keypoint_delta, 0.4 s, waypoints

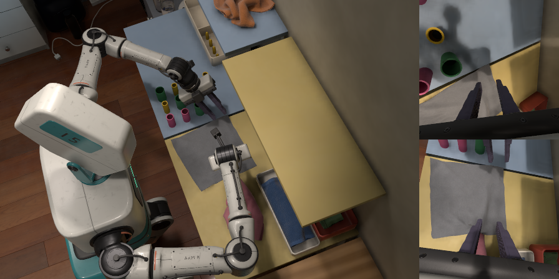R -40 1438 681, 5 92 40, 95 -16 26, 34. L -92 1445 874, 46 87 -18, 88 -42 22, 36. Base. Camera 1515, -8 88 47, 100 9 0

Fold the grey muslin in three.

R539528499515497515501478536 L505510500494506503499494478 B500500500
